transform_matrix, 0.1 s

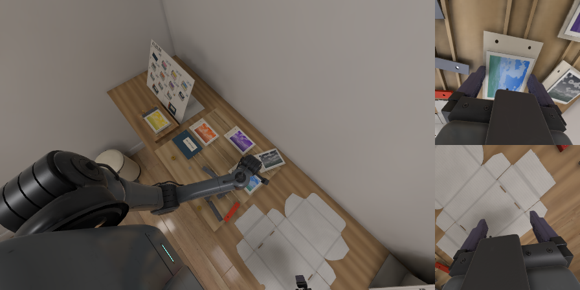R 251 -356 131, 27 -20 -94, -56 -83 2, 94. L 443 90 34, 6 0 -100, 100 -5 6, 94. Base. Head 47 66. Camera 201 43 867, 28 30 -91, 73 -68 0
right matrix: 0.781 -0.564 0.267 0.251 -0.527 -0.825 -0.202 -0.356 0.335 0.017 -0.942 0.131; gripper: 0.094
left matrix: 0.045 0.997 0.062 0.443 0.999 -0.045 -0.002 0.090 0.001 0.062 -0.998 0.034; gripper: 0.094
base: 0.000 0.000 0.000
head: 0.819 1.152

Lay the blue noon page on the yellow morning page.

right matrix: 0.781 -0.564 0.267 0.252 -0.527 -0.825 -0.202 -0.356 0.335 0.017 -0.942 0.131
left matrix: 0.045 0.998 0.031 0.445 0.999 -0.046 0.003 0.090 0.004 0.030 -1.000 0.033
head: 0.818 1.152
